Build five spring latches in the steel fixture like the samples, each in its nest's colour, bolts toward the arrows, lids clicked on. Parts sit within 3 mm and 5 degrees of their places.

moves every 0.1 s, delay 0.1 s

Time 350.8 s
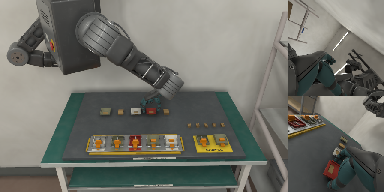C533 R514712534500600500400500499067t515506624i524588625m507588625r490540566e527626459 L443593539476411462403522509096t515512623i521394624m504394625r487393622e346625531

hold
Rt500512500i500488500m500488500
hold
Rt500512500i500488500m500488500
Rt500503500i500501500m500501500
Rt501511499i499499500m500499499r500500497
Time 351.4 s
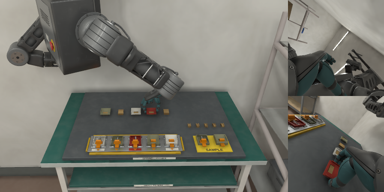C533 R514712534500600500400500499052t515512625i524579626m507579626r490540566e527626459 L443593539476411462403522509096t515512623i521394624m504394625r487393622e346625531

Rt501518497i499496499m499496498
Ri499493499m499493498r500500497
Rt501517498i499489499m499489498r500500497
R500498500r500500497
R500495500m500489498
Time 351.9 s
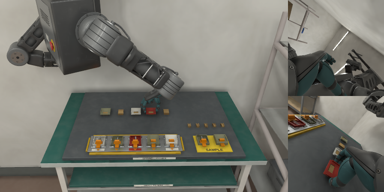C533 R514712534500600500400500499051t515514624i523580625m506580625r490541561e527626459 L443593539476411462403522509096t515512623i521394624m504394625r487393622e346625531

R499488497t501518497m500491498r500500497
R497478491
R494474478
R489475463i500491499r500501498e515490457
R484483450e512490448
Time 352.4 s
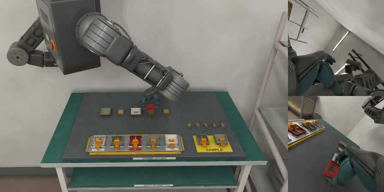C533 R511701525501600500400501499051t515514624i523580626m506580625r490541558e533623446 L443593539476411461403522509096t515512623i521394624m504394625r487393622e346625531

R481492442e506491443
R479498438t500518497r500501499
R479500437
R479500438
R479500439
